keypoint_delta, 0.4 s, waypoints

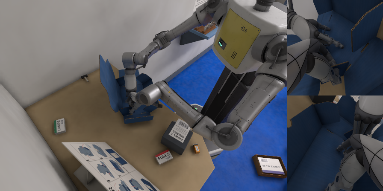R -35 800 661, -1 100 1, 5 1 -100, 73, tips 9 -8 133, 19 114 134, 7 47 80, -11 44 71. L -47 758 524, -45 86 -23, 16 -17 -97, 0, tips 19 -43 121, 20 -57 123, 7 -48 68, -11 -47 60. Base. Camera 814, 3 77 64, 100 -4 0

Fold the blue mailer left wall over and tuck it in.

R499512502502500495500500504t501501501i496503498m500500500r500500500 L498511502526513502526513502t502479490i505521486m500501501r500501500 B500500500
